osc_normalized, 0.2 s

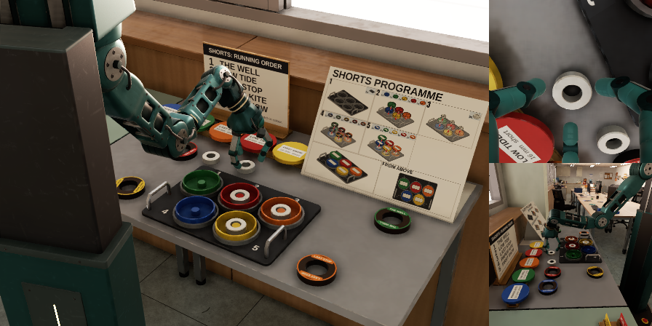R 563 -150 40, 0 0 -100, -21 98 0, 62, tips 0 -39 152, 34 20 153, -34 19 153. Base. Camera -874 -559 954, 81 24 -53, 26 -96 -2

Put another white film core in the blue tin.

[-0.002, 0.001, -0.081, 0.000, 0.000, 0.000, 0.21, 0.000, 0.013, 0.000, -0.016, -0.013, 0.000, 0.019, -0.014, 0.000, 0.000, 0.000, 0.000]
